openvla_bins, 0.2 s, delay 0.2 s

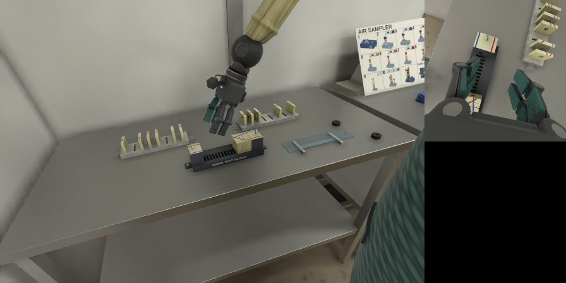R 9 -57 681, -37 83 42, -26 -53 80, 66. Base. Camera 457, -10 -82 -57

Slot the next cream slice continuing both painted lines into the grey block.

92 119 147 128 128 128 150 128 128 128
